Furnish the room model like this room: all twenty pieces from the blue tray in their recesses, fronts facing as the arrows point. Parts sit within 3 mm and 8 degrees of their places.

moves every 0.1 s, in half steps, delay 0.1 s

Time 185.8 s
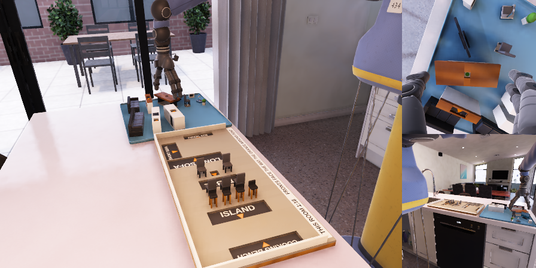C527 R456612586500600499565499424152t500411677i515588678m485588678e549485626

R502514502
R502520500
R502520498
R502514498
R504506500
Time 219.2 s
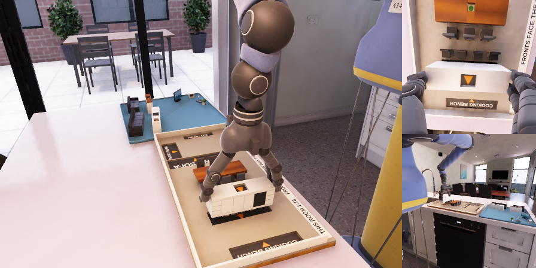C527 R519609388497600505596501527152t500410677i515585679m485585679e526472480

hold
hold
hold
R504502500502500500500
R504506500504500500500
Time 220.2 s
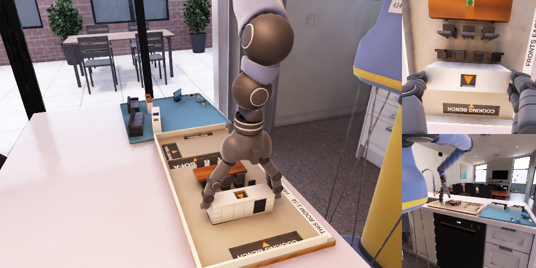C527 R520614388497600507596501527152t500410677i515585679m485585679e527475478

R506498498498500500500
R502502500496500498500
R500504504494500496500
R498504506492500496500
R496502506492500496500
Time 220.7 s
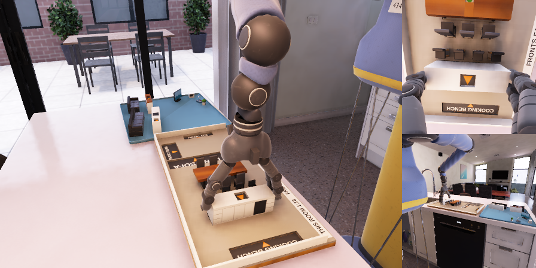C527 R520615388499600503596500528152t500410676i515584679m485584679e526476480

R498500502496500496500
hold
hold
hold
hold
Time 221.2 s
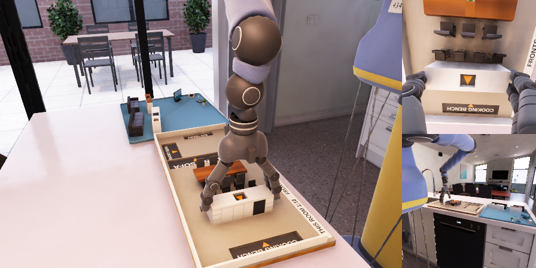C527 R520615389501600501596499528152t500410676i515584679m485584679e524477484

hold
R502498502
hold
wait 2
R502500498t500510503i500492502m500492502
Rt500501500i500500501m500500501
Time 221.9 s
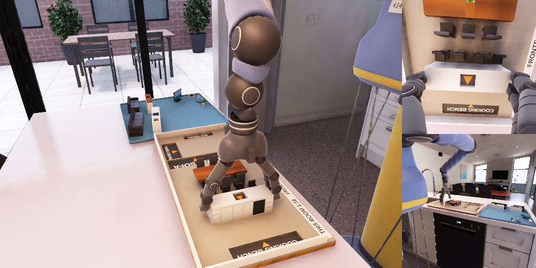C527 R520615389501600501596499528152t500410676i515584679m485584679e524477485

Rt500499500i500501500m500501500
Rt500497500i500502500m500502500
R504498500t500497500i500502500m500502500
Ri500502500
hold
hold
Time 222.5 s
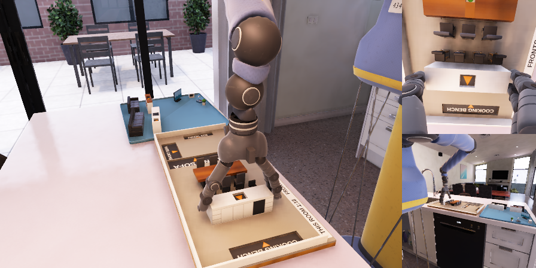C527 R520615389501600501596499528152t500405676i515588679m485588679e524478484

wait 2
R502486500
R500468504
R489454524i500501499m500501499
R475450555500502500500i500503499m500503499e489464552
R462458579t500511501i500494499m500494499e484466574
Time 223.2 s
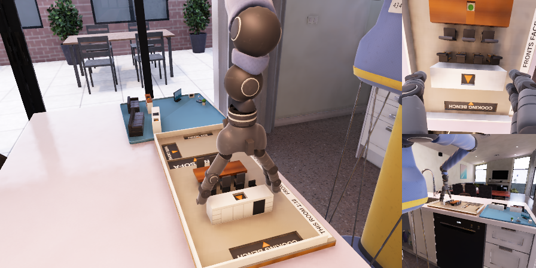C527 R518610392501600501596499528152t500405676i515588679m485588679e523474488

R454474593500502500500t500515501i500489500m500489500e482478582
R450486599500504500500e482486588
R450494597t500510499i500490499m500490499
R452496595502502498500t500507499i500490499m500490499
R452496597502502498500t500507500i500489500m500490500
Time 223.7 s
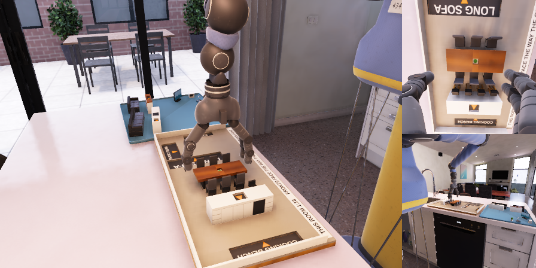C527 R506604416501600500597500525134t500421677i515577679m485577679e519466511

R452496599t500506500i500488500m500488500e494494582
R450498599500504500500t500507500i500488500m500488500e496496582
R452496597t500507500i500488500m500489500e498500576
R450498599502502500500t500508500i500488500m500488500e502498576
R452498597502502500500t500508500i500488500m500488500
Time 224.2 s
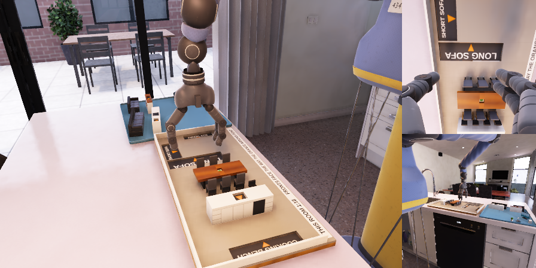C527 R492604443502600500597498523106t500431677i515560678m485560678e517465535

R450498599t500509500i500488500m500488500
R452496595500504500500t500509500i500488500m500488500e504518580
R452496599t500510500i500488500m500488500e504532586
R452498599t500509500i500488500m500488500
R450496599502502502500t500511500i500489500m500489500
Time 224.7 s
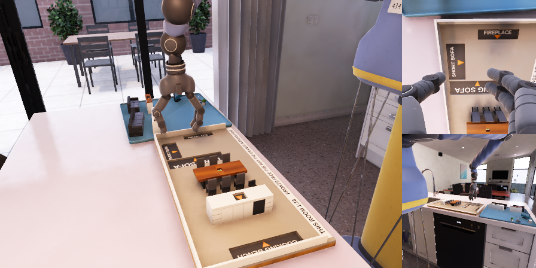C527 R479604470502600500598498521076t500444677i515542678m485543678e519467557

R452496595502504502500t500512500i500495500m500495500e509524562
R452496595t500512500i500496500m500495500e512532570
R452498599500502500500t500512500
R452498599t500501500i500497500
R452498597502504500500t500506499i500493499m500493499
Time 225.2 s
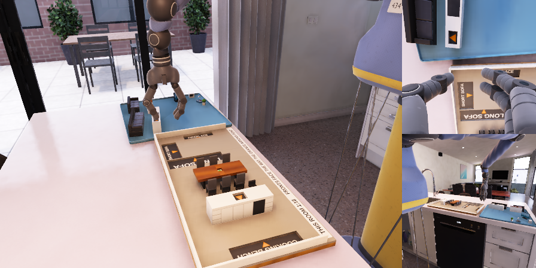C527 R465604497502600500598498519049t500461677i515532678m485532678e522472577

R452502595t500501500i500499500m500499500
R458508585t500509499i500496499m500495499
R466514571500502500500t500502500i500503500m500503500e505528524
R475518553t500502500e500540518
R487520530e498538510
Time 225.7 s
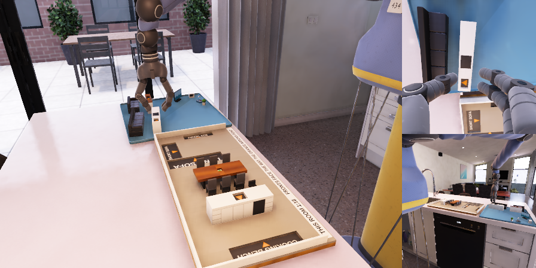C527 R453606520503600500599497517039t500467676i515528678m485528678e526475587

R494516514e496526500
R500506502e496510494
hold
hold
hold
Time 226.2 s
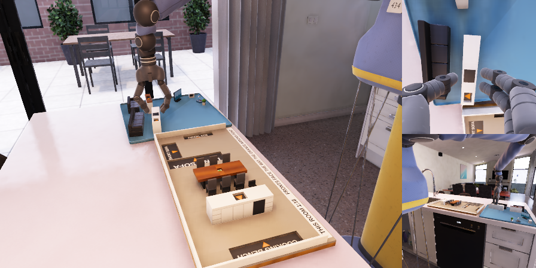C527 R450610526503600500599497516041t500467676i515531678m485531678e526479589

hold
R504504502
R506514502
R506522500
R504524498
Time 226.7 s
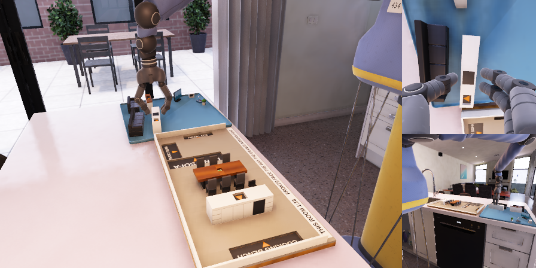C527 R450612526503600500599497516041t500467676i515531678m485531678e526480589

R502520498
R502514500
hold
hold
R504496498t500503500i500497500m500496500
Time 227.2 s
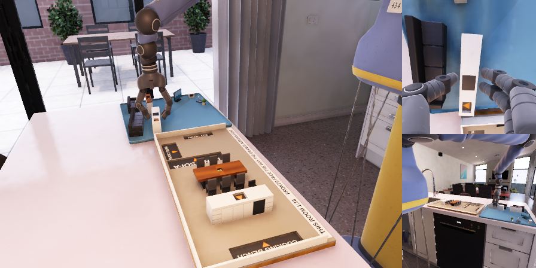C527 R450618527503600500599497516041t500467676i515531678m485531678e525483588

Rt500504500i500496500
Rt500504500m500496500
Rt500504500i500496500m500496500
Rt500504500i500496500m500496500
Rt500504500i500496500m500496500
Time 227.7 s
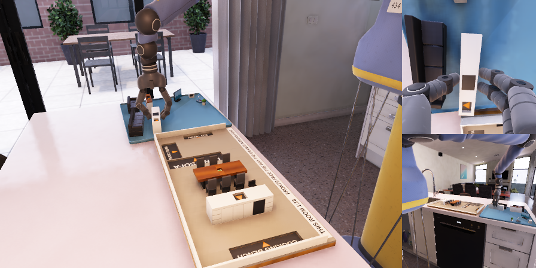C527 R450617526502600500599498516032t500472676i515527678m485526678e525483588

Rt500499500i500496500m500496500
Rt500503499i500498499m500498499
Rt500511497i500493498m500493498
Rt500519493i500488496m500488496
Rt500519493i500487496m500487496
Rt500519493i500486495m500485495
hold
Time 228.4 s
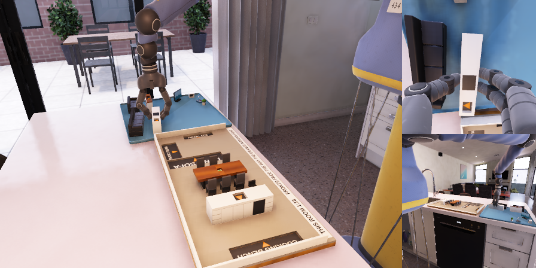C527 R450618526503600500599497516027t500475676i515524677m485524678e525483588

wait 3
R504494498
hold
R502494498
hold
hold
R504474498
R504450498500502502500
R510424486500508502500
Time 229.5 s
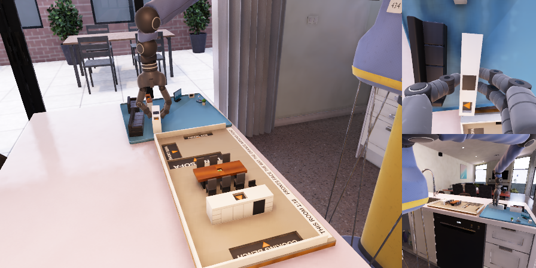C527 R450614526502600500599498516027t500475676i515524677m485524678e525483589

R517410470500514500500e504460494
R531418443502518500500
R540438421502522500500
R546464407500522500500
R550478403500522500500
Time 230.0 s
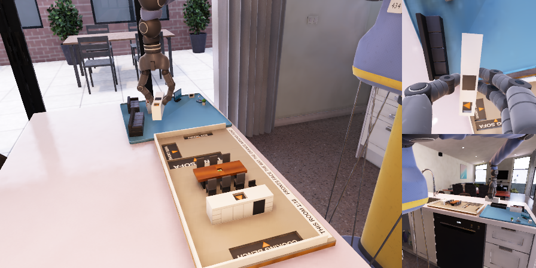C527 R457596513501600500600499500027t500475676i515524677m485524678e526474588

R552490403500524500500e481504452
R552494401500524500500e479506444
R552494399500522500500e479508442
R552496399500522500500e480492432
R554496399500524500500e484478428
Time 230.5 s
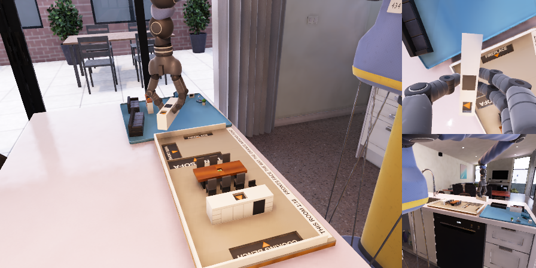C527 R470595486501600501598500479027t500475676i515524677m485524678e522473576

R554496399500524502500e484488426
R554496401500522502500e484504432
R552496401500522500500e484512430
R550496401500522500500e486508424
R550496401500524500500e492486412
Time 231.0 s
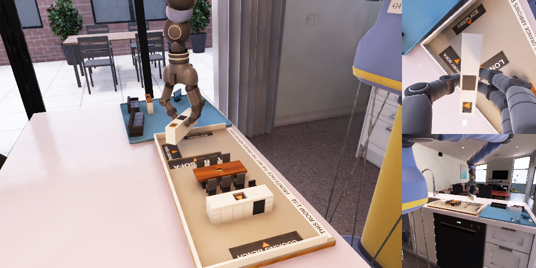C527 R483595459500600501591501458027t500475676i515524677m485524678e518471556

R552496401500524500500e496482410
R554496401500522500500e496498414
R552496401500522500500
R552496401500522500500
R550498401500522502500e502512412
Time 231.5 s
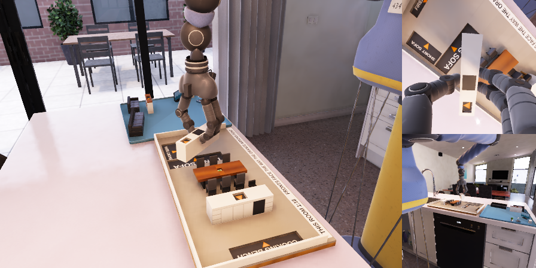C527 R497595432500600502579501439027t500475676i515524677m485524678e516469532

R550496401500522502500e512488400
R552494401500522500500e516486400
R554494399500524500500e516504404
R554498401500524502500e516518408
R552498401500522502500e520516408
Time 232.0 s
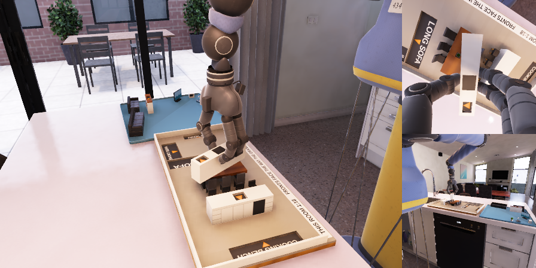C527 R510595406500600503564502423027t500475676i515524677m485524678e519468506

R552496401500522500500e532494399
R552498401500522500500e536494399
R552500401500524502500e536512401
R552510403500524502500e534532405
R548526409500522500500e534544411
